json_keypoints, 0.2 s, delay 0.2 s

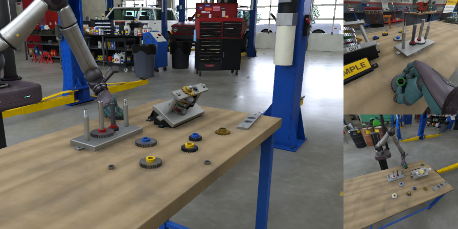R 425 343 869, 47 34 -81, 59 -81 0, 14, tips 17 26 107, 17 66 108, 6 43 74, -9 40 66, -21 39 60. Base. Camera 1371 -670 1256, -54 80 -27, 83 56 0
{"arm": {"points": [368.7, 301.8, 966.5, 415.4, 356.8, 869.2, 435.5, 329.1, 869.2], "thumb": [17.0, 25.6, 106.6], "index": [17.3, 66.3, 108.0], "middle": [6.4, 43.4, 74.1], "ring": [-9.5, 40.0, 66.4], "little": [-21.3, 38.9, 59.8]}, "base": [0.0, 0.0, 0.000]}

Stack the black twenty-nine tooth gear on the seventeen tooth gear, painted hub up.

{"arm": {"points": [368.6, 301.9, 966.6, 419.5, 351.2, 869.2, 431.3, 335.0, 869.2], "thumb": [19.0, 44.1, 98.5], "index": [21.4, 47.7, 97.8], "middle": [6.4, 43.5, 71.1], "ring": [-9.5, 40.0, 63.4], "little": [-20.3, 38.9, 56.7]}, "base": [0.2, 0.0, 0.000]}
